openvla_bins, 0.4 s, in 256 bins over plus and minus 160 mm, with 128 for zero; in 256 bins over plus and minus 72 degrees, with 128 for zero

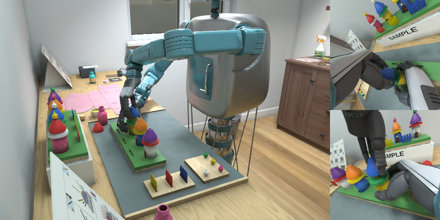R -129 69 1058, 35 76 -55, -92 16 -37, 50, tips 15 14 124, 21 79 126, 4 79 125. L -135 11 1034, 17 93 33, 29 -37 88, 40, tips 16 -18 124, 21 -73 125, 5 -74 125. Base. Camera 520, -1 -93 -37

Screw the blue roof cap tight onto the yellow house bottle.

128 128 128 128 128 128 132 128 128 128 128 128 128 128 128 128 128 129 129 127 130 124 67 128 128 128 128 128 128 128 128 128 128 128 128
